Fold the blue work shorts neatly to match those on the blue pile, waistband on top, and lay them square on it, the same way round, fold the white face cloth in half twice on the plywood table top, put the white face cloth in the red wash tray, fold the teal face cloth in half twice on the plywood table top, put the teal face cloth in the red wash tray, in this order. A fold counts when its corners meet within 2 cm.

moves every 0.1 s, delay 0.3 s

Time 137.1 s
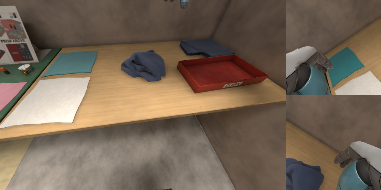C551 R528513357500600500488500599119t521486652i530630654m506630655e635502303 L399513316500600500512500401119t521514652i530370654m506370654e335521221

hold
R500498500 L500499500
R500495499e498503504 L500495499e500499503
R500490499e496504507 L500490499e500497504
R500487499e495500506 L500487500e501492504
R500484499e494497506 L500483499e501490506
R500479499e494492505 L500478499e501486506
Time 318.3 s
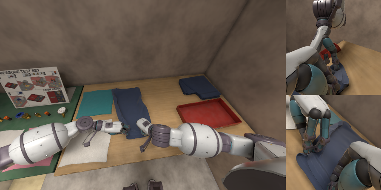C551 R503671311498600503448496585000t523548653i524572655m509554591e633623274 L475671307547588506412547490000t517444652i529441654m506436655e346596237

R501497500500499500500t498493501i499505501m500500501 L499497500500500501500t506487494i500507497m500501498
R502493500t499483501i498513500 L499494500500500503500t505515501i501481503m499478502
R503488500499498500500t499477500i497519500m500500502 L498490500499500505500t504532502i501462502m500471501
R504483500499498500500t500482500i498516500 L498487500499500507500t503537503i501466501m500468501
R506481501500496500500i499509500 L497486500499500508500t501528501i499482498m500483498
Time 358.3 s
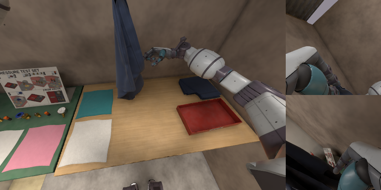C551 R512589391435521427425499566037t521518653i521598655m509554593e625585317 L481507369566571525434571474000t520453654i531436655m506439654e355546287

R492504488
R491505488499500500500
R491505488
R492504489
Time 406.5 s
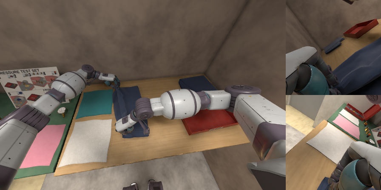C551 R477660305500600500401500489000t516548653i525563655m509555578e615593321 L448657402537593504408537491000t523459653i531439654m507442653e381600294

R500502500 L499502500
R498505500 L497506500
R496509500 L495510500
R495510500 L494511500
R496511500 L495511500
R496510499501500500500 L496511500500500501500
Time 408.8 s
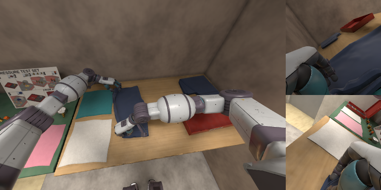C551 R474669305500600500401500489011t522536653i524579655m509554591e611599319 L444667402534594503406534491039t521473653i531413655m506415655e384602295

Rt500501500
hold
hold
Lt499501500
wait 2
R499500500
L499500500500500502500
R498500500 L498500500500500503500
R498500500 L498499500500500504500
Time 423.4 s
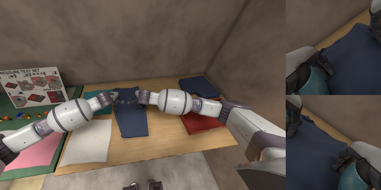C551 R496672371500600503483497598075t521509653i530604655m506604654e612609312 L451672367500600503508503400075t521491653i530396654m506395655e363607266

Ri500495500m500495500 Lt500494500i500505500m500505500
Rt501506500i500495500m500495500 L500503500i500505500m500506500
Rt501506500i500495500m500495500 Lt500494500i500505500m500506500
Ri500495500m500495500 L500504501t501494500i500505500m500506500
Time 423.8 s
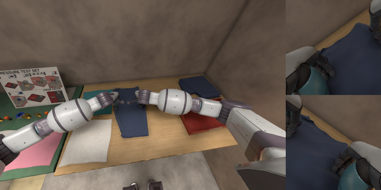C551 R496672371500600503483497598068t521511653i530599655m506599654e612609312 L451672367500600503508503400068t521489653i530401655m506400655e363607266

R500504501t500506500i500495500m500495500 Li500505500m500506500
Rt500506500i500495500m500495500 L499503501t501494501i500505500m500506500
R501503501500500500500t501502500i500495500m500495500 Lt501494501i500505500m500506500
Ri500495500m500495500 Lt500494500i500505500m500506500
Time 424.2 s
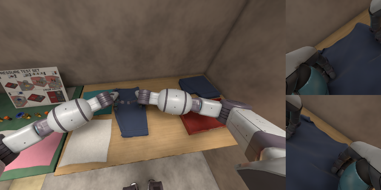C551 R496672372500600503483497598060t521514653i530593655m506594655e612609312 L451672367500600503508503400059t521487653i530407655m506407655e363607266

Ri500494500m500495500 Lt500493500i500506500m500506500
Ri500494500m500495500 Li500506500m500506500
Ri500494500m500494500 Lt500493500i500506500m500506500
R500504500i500494500m500494500 Lt501498500i500506500m500506500
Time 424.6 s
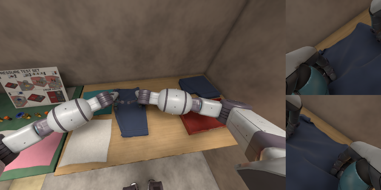C551 R496672372499600503483497598054t521514653i530588655m506589655e612609312 L451672367500600503508503400050t521484654i530412655m506414655e363607266

Ri500494500m500494500 L500503501i500506499m500507499
Ri500493500m500494500 Li500507499m500507499
Ri500493499m500494499 Li500506500m500506500
Ri500493499m500494499 Lm500505500
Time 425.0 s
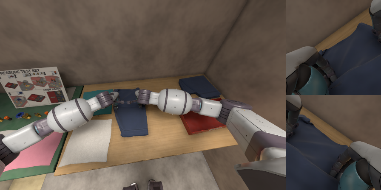C551 R496672372499600503483497598048t521514653i530581655m506583655e612609312 L451672367500600503508503400042t521483654i530419655m506421655e363607266

Ri500493500m500494500 Li500505500m500506500
R500503501i500495500 Li500506500m500506500
Ri500494500m500495500 Li500506500m500506500
Ri500493499m500494499 L499504500i500506499m500507499
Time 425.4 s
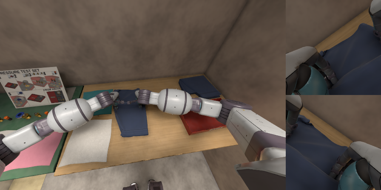C551 R496672371499600503483497598041t521514653i530574655m506576654e612609312 L451672367500600503508503400036t521483654i530425655m506428655e363607266

Rm500494500 Li500507500m500507499
R501504500i500494500m500495500 Li500506500m500506500
Ri500495500m500495500 L500503501i500506499
Ri500495499m500494499 L500503501500500500500t501483498i499507497m500504498
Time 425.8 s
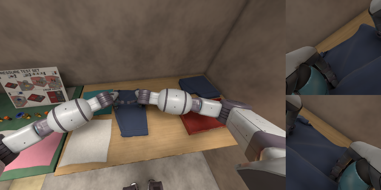C551 R496672372499600503483497598034t521514653i530567655m506570654e612609312 L451672367500600503508503400029t521483654i530433655m506435655e363607266

Rm500494499 Lt502471496i499513495m501507496
Rt500511500i500497499m500499499 Lt503462491i499518491m501509494
Rt501523498i499491496m500497497 L499503500t503468491i499518492m501508496
Rt502534495i499484493m500493496 L499504500t502471491
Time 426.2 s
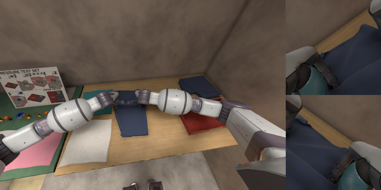C551 R496672372499600503483497598029t521514653i530561654m506564655e612609312 L451672367500600503508503400016t521476653i530440654m506440654e363607266

R500503500t503536492i499482492m501490496
R500503501t502528493m501490497 Lt502470491
Rt503528492m501490497
Lt503469491
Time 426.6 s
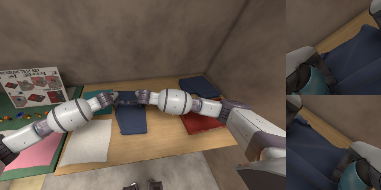C551 R496672372499600503483497598007t522531652i527555652m506561652e612609312 L451672367500600503508503400004t522467652i529444653m506442653e363607266

R500504500t502530491 L499503501
hold
L499504501
Rt502530491
hold
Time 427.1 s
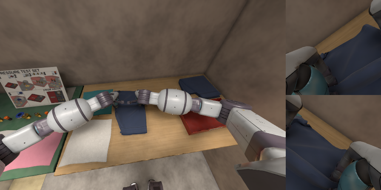C551 R496672372499600503483497598004t522532652i529555652m507558654e612609312 L451672367500600503508503400003t522466653i529443653m507442654e363607266

hold
hold
hold
R500503501 L499503501
hold
R500504501
hold
L499504501
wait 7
L499503501
hold
hold
L500504501
hold
hold
hold
L499503501
hold
L499504501
hold
hold
hold
R501500500 L499500501
R501496500 L499497501
R500492501 L499492501
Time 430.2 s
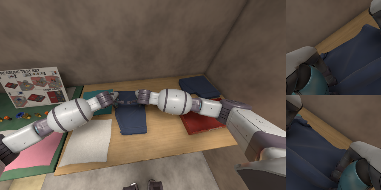C551 R496672372499600503483497598004t522532652i529555652m507558654e612609312 L451672367500600503508503400003t522466653i529443653m507442654e363607266

R500487501 L500486500
R501483500 L500482500t502469490
R501482499 L500482499
R500482499 L499482499500500500500
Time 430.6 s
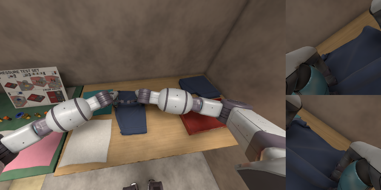C551 R496670371499600503483497598004t522533652i529556653m507558654e612609312 L451669367500600503508503400003t522466653i529443653m507442654e363606265

R500482499t502529491e501491506 L499482500
R500483500e501490506 L499483500
R501485500 L500485500
R501488500 L500489500
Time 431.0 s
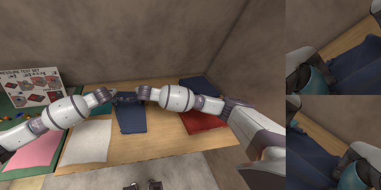C551 R496662371499600504483496598004t522533652i529556653m507558654e613607313 L451661367500600503508503400003t522466653i529443653m506442654e361604266

R501492500 L500492499
R500496500
R500499500500501500500
R500500500
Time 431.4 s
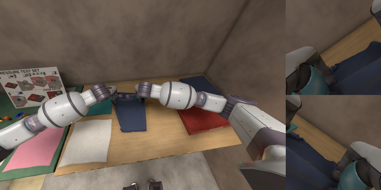C551 R496656371499600504483496598004t522533652i529556653m507558654e614603315 L451655367500600503508503400003t522466653i529443653m506442654e361602267

hold
L500500500
R500498500 L500498500e498496501
R500494500 L500494500e497495502
R501488500 L500488500e497494502
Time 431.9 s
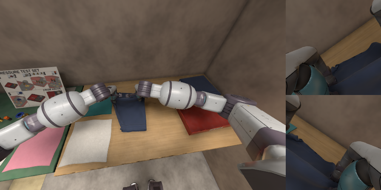C551 R496655371499600504484496599004t522533652i529556653m507558654e613603315 L451655367500600503508503400003t522466653i529443653m506442654e361601267

R501482500 L501482500500501500500e498493503
R501476500 L501476500e497491504
R501474499 L501474500e497490506
R501472500 L501472500
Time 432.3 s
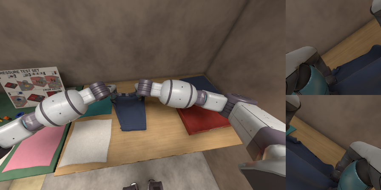C551 R496651371499600504484496599004t522533652i529556653m507558654e614602315 L451651367500600503508503400003t522466653i529443653m506442654e360600268

R500469501 L501469501
R500471500499499499500e499485509 L501470500
R500470500e500484509 L501471500500501500500
R501469500e499485509 L501469500
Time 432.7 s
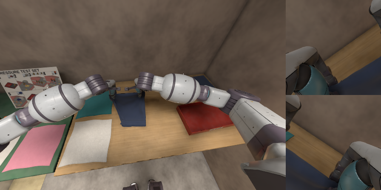C551 R496640372499600504484496599004t522533652i529556653m507558654e614598318 L452639367500600504508504400003t522465653i529443653m506442654e359596270

R501470500e499487508 L501470500
R501471500e498487508 L501471500
R500469500e498486508 L501469500
R500470500e497487508 L501470500
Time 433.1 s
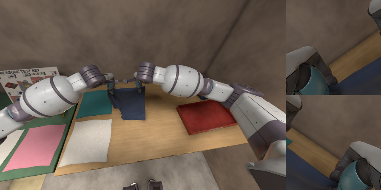C551 R497627372499600503483497599004t522533652i529556653m507558654e614592321 L452627367500600504507504400003t522465653i529443653m506442654e358591273

R500470500e497487508 L501470500
R500471500e497486508 L502471500
R500473500 L501473500500501500500
R500478500 L501477500
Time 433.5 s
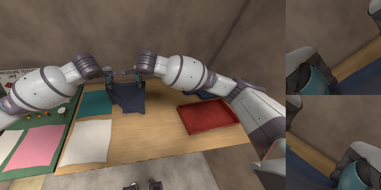C551 R497614372499600503483497599004t522533652i529556653m507558654e613587325 L452614367500600504507504400003t522465653i529443653m506442654e358587276

R500482500 L501483500
R500488500 L501488500
L500494500499500500500
hold
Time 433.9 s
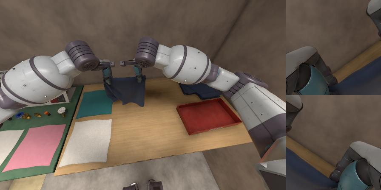C551 R497604372499600503483497599004t522533652i529556653m507558654e612582327 L453603367500600504506504400003t522465653i529443653m506442654e358582280

hold
R501499500
hold
hold
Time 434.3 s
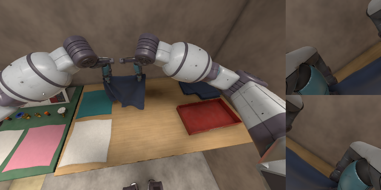C551 R497602372500600503483497599004t522533652i529556653m507558654e611580328 L453601367500600504506504400003t522465653i529443653m506442654e359581281

hold
hold
hold
hold
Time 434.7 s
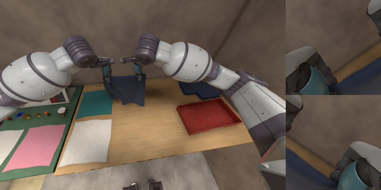C551 R497601372500600503483497599004t522533652i529556653m507558654e611580328 L453601367500600504506504400003t522465653i529443653m506442654e359581281

hold
hold
hold
R500499500
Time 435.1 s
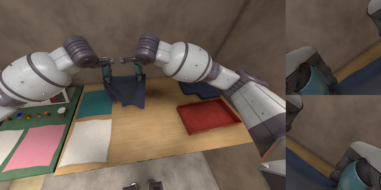C551 R497601372500600503483497599004t522533652i529556653m507558654e611580328 L453601367500600504506504400003t522465653i529443653m506442654e359581281

hold
hold
hold
hold
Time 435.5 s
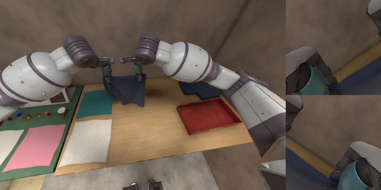C551 R497601372500600503483497599004t522533652i529556653m507558654e611580328 L453601367500600504506504400003t522465653i529443653m506442654e359581281

hold
hold
hold
hold
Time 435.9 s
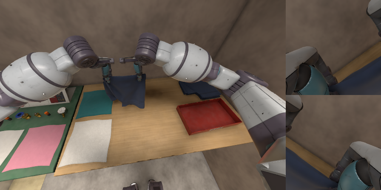C551 R497601372500600503483497599004t522533652i529556653m507558654e611580328 L453601367500600504506504400003t522465653i529443653m506442654e359581281

hold
hold
hold
hold
